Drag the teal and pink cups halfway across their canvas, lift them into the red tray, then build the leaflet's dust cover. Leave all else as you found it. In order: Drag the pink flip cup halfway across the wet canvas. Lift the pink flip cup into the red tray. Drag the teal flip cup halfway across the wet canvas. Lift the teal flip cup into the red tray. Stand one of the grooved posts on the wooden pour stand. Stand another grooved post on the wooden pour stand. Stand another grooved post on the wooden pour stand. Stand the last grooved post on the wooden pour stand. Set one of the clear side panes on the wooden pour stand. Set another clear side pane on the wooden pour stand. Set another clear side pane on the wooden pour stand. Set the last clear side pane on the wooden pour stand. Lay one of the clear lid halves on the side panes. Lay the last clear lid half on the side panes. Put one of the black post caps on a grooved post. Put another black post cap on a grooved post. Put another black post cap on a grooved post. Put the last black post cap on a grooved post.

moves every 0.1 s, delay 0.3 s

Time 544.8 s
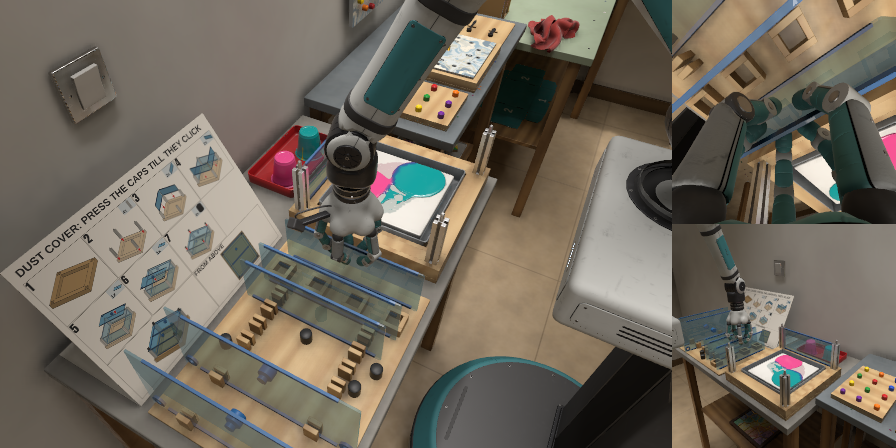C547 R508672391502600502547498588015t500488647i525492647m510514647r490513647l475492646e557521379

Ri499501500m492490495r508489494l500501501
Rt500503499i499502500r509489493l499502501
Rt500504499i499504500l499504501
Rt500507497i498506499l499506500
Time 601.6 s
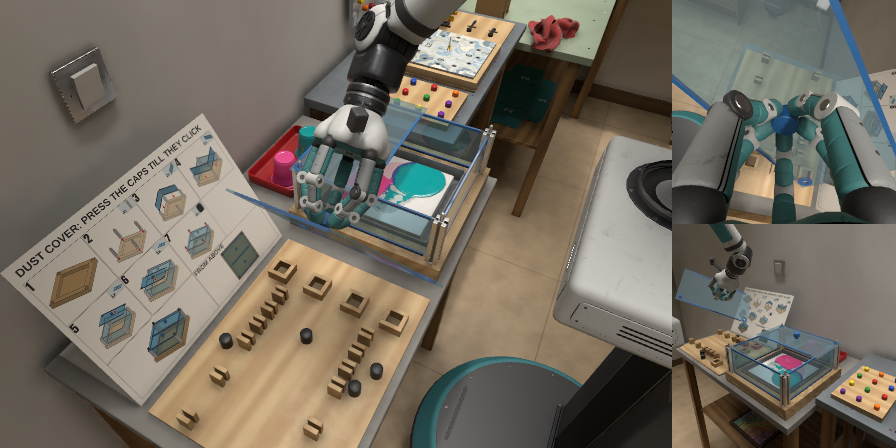C547 R501621368471570434450547572019t500484646i518495647m511516646r490514646l484496646e585505380

R526499536507509486500
R526499536507510486500
R526499536508510486500
R526498537508511486500
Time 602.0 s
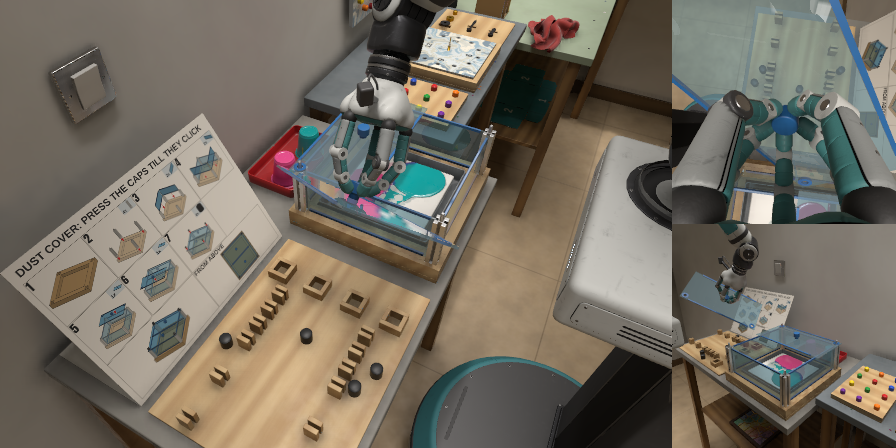C547 R512621384479581445471549582019t500484646i518495647m511516646r490514646l484496646e591503380

R526499537508511486500
R526502537508511487500t500525483r522474475l528512478
R526505536509511488500
R525511536509511488500
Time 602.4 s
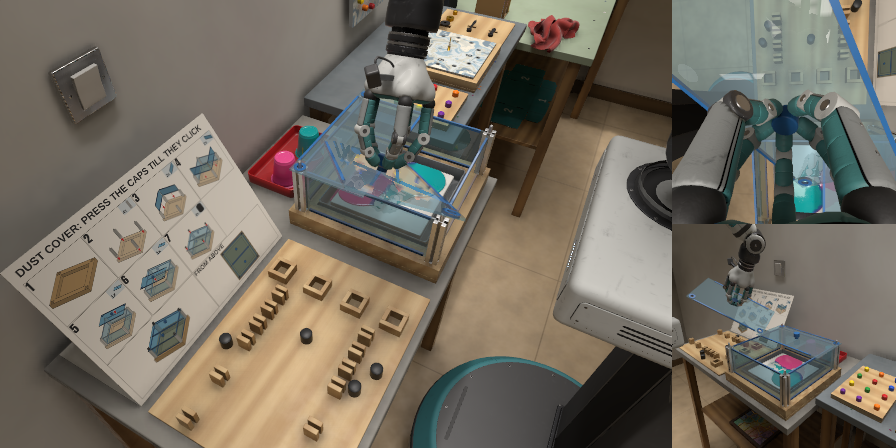C547 R523621399488589457494543590019t500484646i518495647m511516646r490514646l484496646e595502380

R525517536509512488500
R525522537510512489500
R526526536510512489500i466513472m481471475l528510479
R526528536511512490500
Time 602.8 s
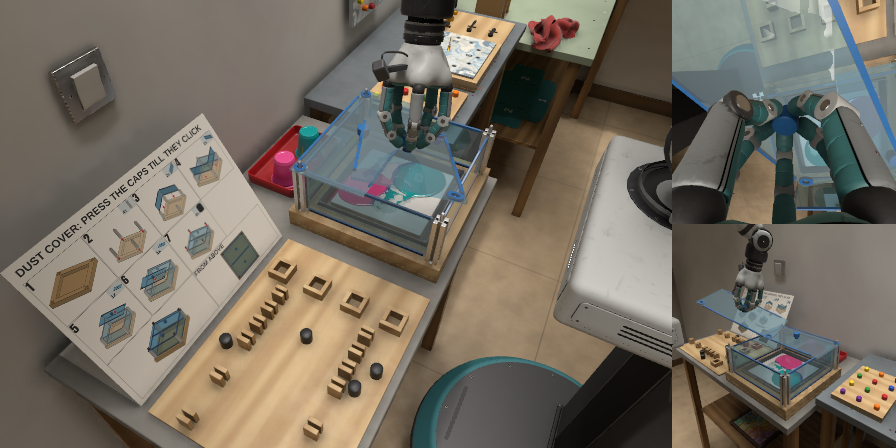C547 R534626415498595469517530594019t500484646i518495647m511516646r490515646l484496645e595502383

R525528536511512490500
R523525532510511492500
R520521528509509493500
R515515520507506495500
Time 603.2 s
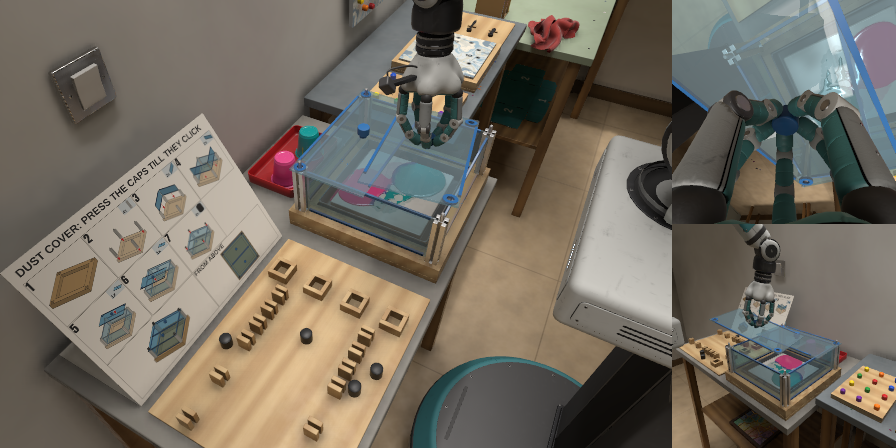C547 R546639432509598485539510592019t500484646i518496647m511516646r490515646l484496645e591505390

R509510512505504497500
R504504505
R502501501
hold
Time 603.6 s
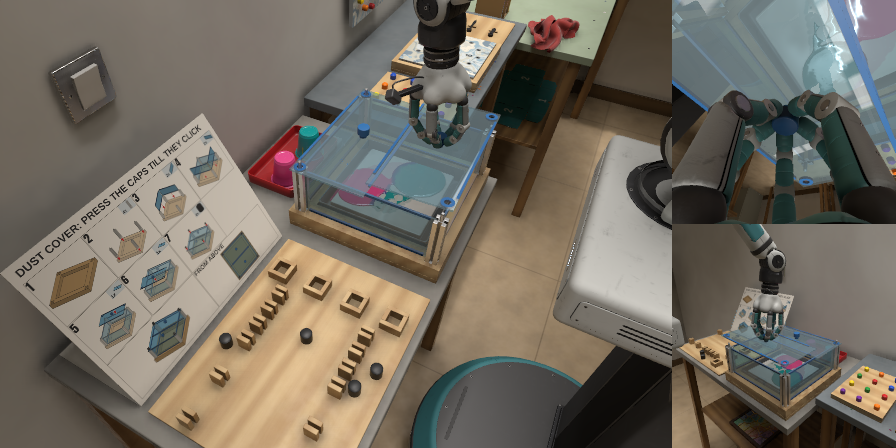C547 R551645440514599492547500588019t500484646i518496647m511516646r490515646l484496645e589507395

Rl527511480
R501499500
hold
hold
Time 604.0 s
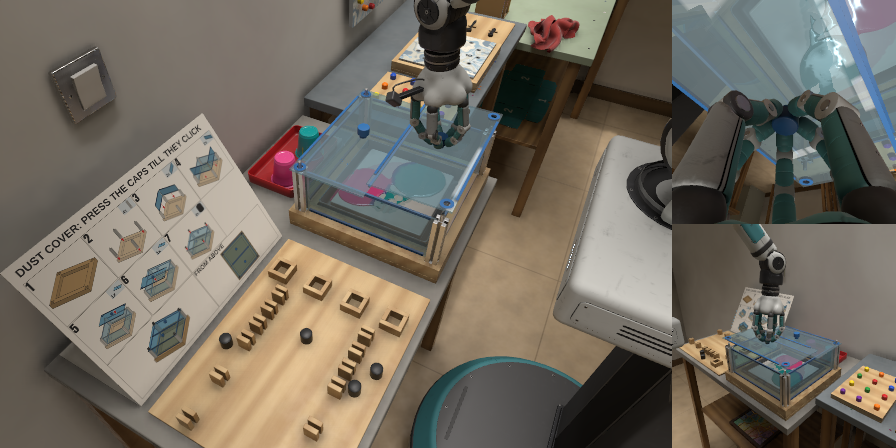C547 R551645440514599493547500588019t500484646i518496647m511516646r490515646l484496646e589507395

hold
hold
R501502499500501500500
R500505498
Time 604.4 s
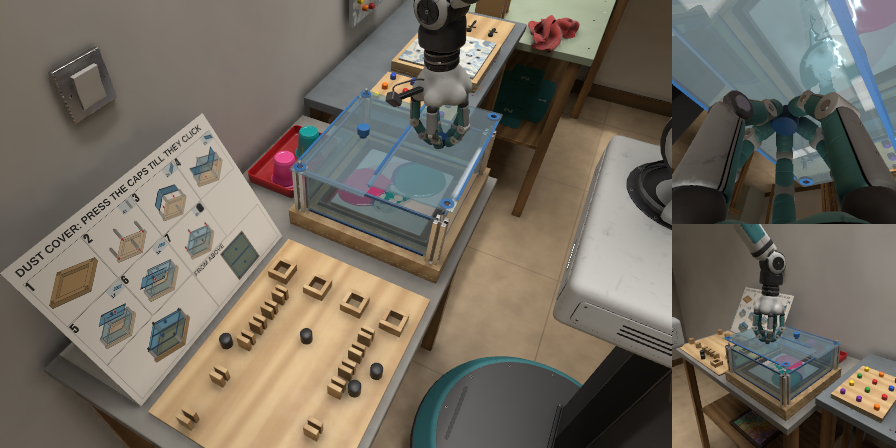C547 R551645440514599493547500588019t500484646i518496647m511516646r490515646l484496646e588507395

R500507498
R500508498
R501509499
R501510500
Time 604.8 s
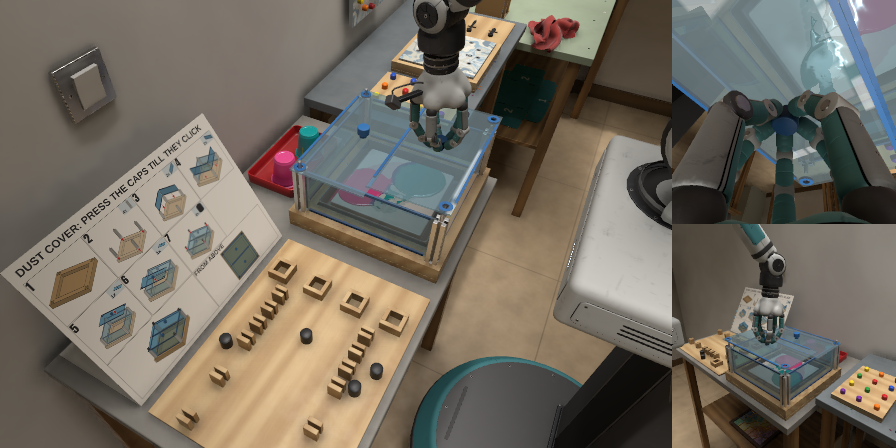C547 R551648440514599492547500588019t500484646i518496647m511516646r490515646l484496646e587508396

R501509500
R501508500501501500500
R501506499
R501504500500500500500i465514472r521474476l527510481
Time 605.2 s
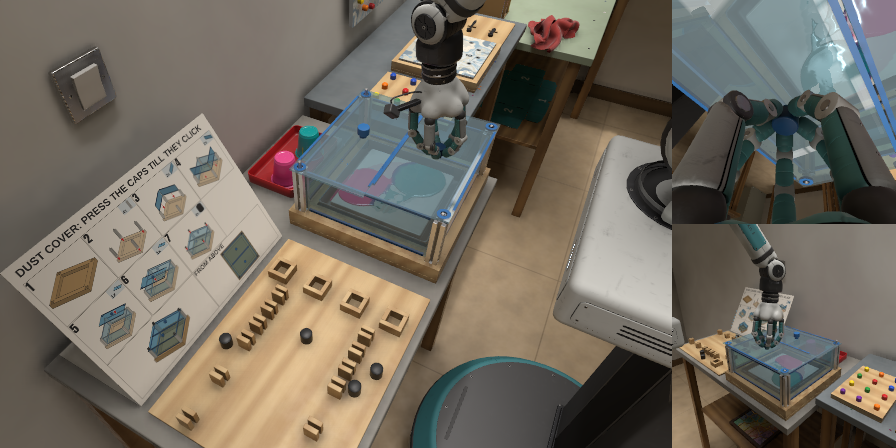C547 R551652439514599492547500588019t500484646i518496647m511516646r490515646l484496646e585510398

R501501500
hold
hold
Rt500513493i481508489m490484490r512486490l514506492
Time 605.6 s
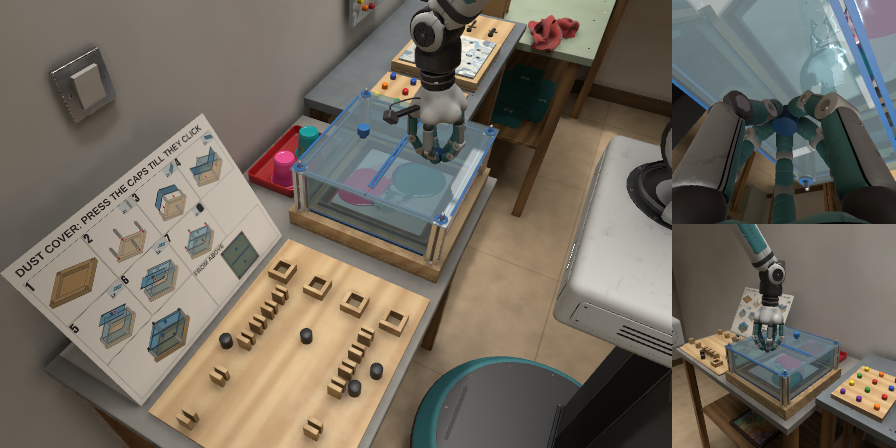C547 R551654439514599493548499588019t500484646i518496647m511516646r490515646l484496646e584511399

Rt500499500i499500500m500499500r500499500l501500500
Ri501500500m501500500r500501500l499500500
hold
R501499500t500500499i500500499m500500499r500500499l500500499
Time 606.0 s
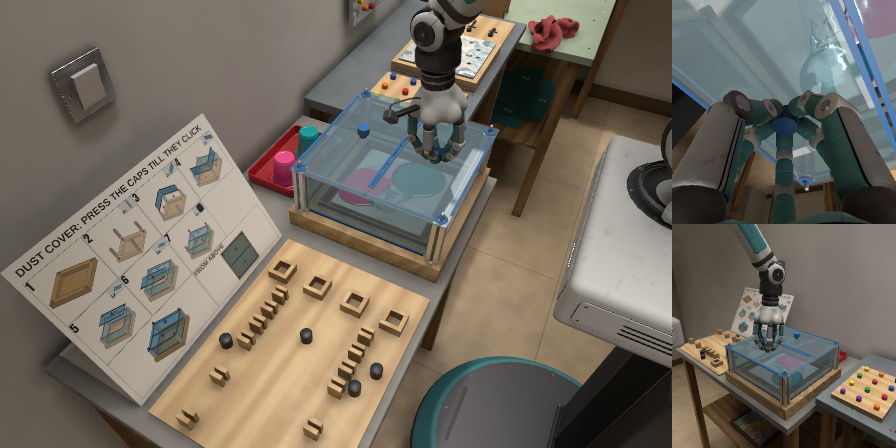C547 R551654439514599493548499588021t500483646i519496647m511517647r489516647l483496646e584511399

R501496499t500499499i500500499m500500499r500500499l499500499
R500489498t500495499i504499499m502503499r498503499l496499499
R497481495t500491500i507497499m505506499r495506499l492497500
R491478487t500493501i506497500m504505500r496505500l493497501
